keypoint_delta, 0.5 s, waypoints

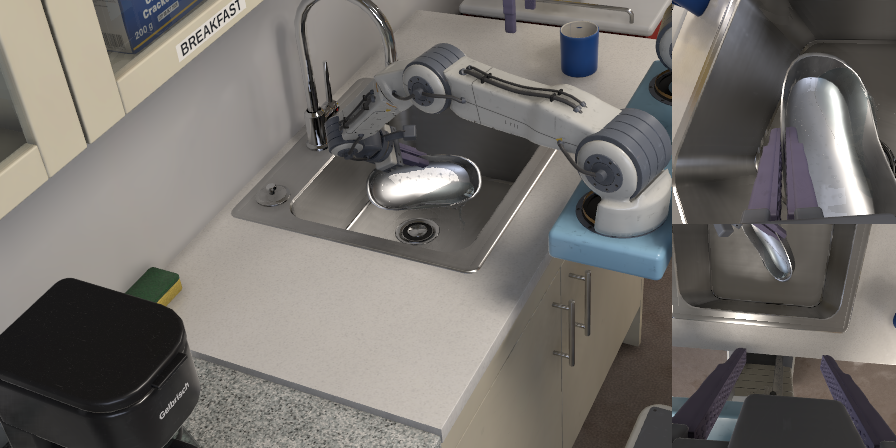R 207 876 1724, 0 100 0, 49 0 87, 80. L 12 1206 1800, 55 65 53, 9 58 -81, 4. Camera 1357, -8 60 80, 99 13 0

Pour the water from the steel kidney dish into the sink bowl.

R500500500 L507500496503433563510425539
